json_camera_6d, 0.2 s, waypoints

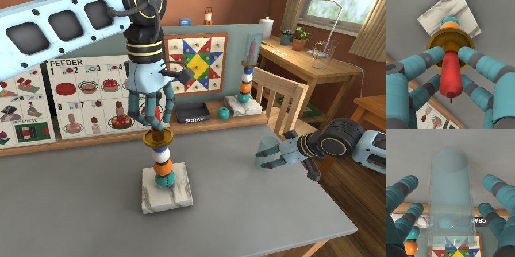R 258 89 594, -27 31 91, -89 29 -36, 68, tips 19 -42 131, 19 42 131, -19 42 131, -19 -42 131. L -84 -20 406, 0 79 61, -39 56 -73, 13, tips 19 16 130, 19 -14 130, -19 -14 130, -19 14 130. Base. Head -11 38. Camera 504, 0 -79 -62
{"right": {"position": [0.258, 0.089, 0.594], "rotation": [0.375, 0.906, -0.198, -0.886, 0.288, -0.364], "gripper": 0.068, "thumb": [0.019, -0.042, 0.131], "index": [0.019, 0.042, 0.131], "middle": [-0.019, 0.042, 0.131], "ring": [-0.019, -0.042, 0.131]}, "left": {"position": [-0.084, -0.020, 0.406], "rotation": [0.921, 0.240, -0.307, -0.389, 0.565, -0.727], "gripper": 0.013, "thumb": [0.019, 0.016, 0.130], "index": [0.019, -0.014, 0.130], "middle": [-0.019, -0.014, 0.130], "ring": [-0.019, 0.014, 0.130]}, "base": [0.000, 0.000, 0.000], "head": [-0.200, 0.660]}

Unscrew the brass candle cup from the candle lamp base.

{"right": {"position": [0.258, 0.118, 0.541], "rotation": [0.369, 0.907, -0.202, -0.890, 0.282, -0.359], "gripper": 0.045, "thumb": [0.019, -0.029, 0.131], "index": [0.019, 0.030, 0.131], "middle": [-0.019, 0.030, 0.131], "ring": [-0.019, -0.030, 0.131]}, "left": {"position": [-0.084, -0.016, 0.410], "rotation": [0.884, 0.284, -0.371, -0.467, 0.548, -0.694], "gripper": 0.020, "thumb": [0.019, 0.018, 0.131], "index": [0.019, -0.018, 0.132], "middle": [-0.019, -0.018, 0.132], "ring": [-0.019, 0.018, 0.132]}, "base": [0.000, 0.000, 0.000], "head": [-0.201, 0.661]}
